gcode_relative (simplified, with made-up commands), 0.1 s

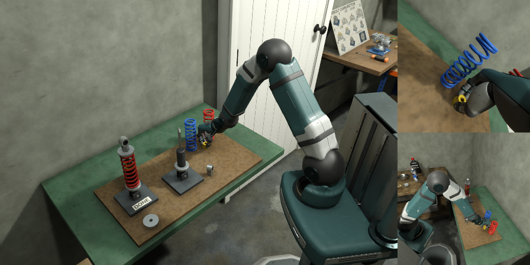R 340 -456 40, 4 -7 -100, 50 -86 8, 15, tips 15 31 124, 21 61 125, 4 63 125. Base. Camera 477 624 928, -8 -79 -60, -99 12 -2

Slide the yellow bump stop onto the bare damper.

G91 G1 X-2.7 Y4.6 Z9.4 A0.0 B0.0 C0.0 S0.3
